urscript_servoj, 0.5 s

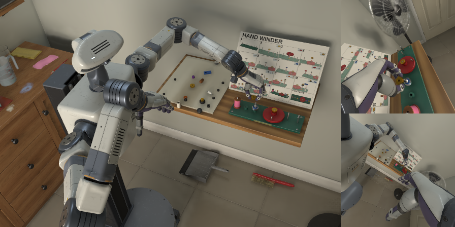R joints -67 130 126 119 -49 89 -172, 299 -118 458, -1 0 -100, 18 98 0, 96, tips 15 -12 123, 21 106 124, 4 106 125, -13 107 122, -28 104 102. L joints 74 85 -83 109 60 -51 44, 525 459 107, 3 1 -100, -99 -16 -3, 18, tips 15 -29 124, 24 -61 125, 7 -63 126, -10 -43 56, -22 -42 51. Torso joints 697. Base. Camera 680 -744 1186, -32 64 -70, 93 36 -9
servoj([-1.1703, 2.2634, 2.2055, 2.0685, -0.8512, 1.5447, -3.0039]) # right
rq_move(0) # right
set_thumb([0.015, -0.012, 0.123]) # right
set_index([0.021, 0.106, 0.124]) # right
set_middle([0.004, 0.106, 0.125]) # right
set_ring([-0.013, 0.107, 0.122]) # right
set_little([-0.028, 0.104, 0.102]) # right
servoj([1.2850, 1.4913, -1.4470, 1.8964, 1.0390, -0.8847, 0.7632]) # left
rq_move(207) # left
set_thumb([0.015, -0.029, 0.124]) # left
set_index([0.024, -0.061, 0.125]) # left
set_middle([0.007, -0.063, 0.126]) # left
set_ring([-0.010, -0.043, 0.056]) # left
set_little([-0.022, -0.042, 0.051]) # left
set_torso([0.697])
set_base([0.000, 0.000, 0.0000])

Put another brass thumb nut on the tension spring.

servoj([-1.1669, 2.2655, 2.2061, 2.0624, -0.8493, 1.5481, -3.0040]) # right
servoj([1.3482, 1.4464, -1.5441, 1.8731, 0.9378, -0.9167, 0.9507]) # left
rq_move(246) # left
set_thumb([0.016, -0.039, 0.121]) # left
set_index([0.023, -0.057, 0.124]) # left
set_middle([0.006, -0.057, 0.123]) # left
set_ring([-0.010, -0.042, 0.056]) # left
set_little([-0.021, -0.041, 0.051]) # left
set_torso([0.695])
set_base([0.000, 0.000, 0.0002])
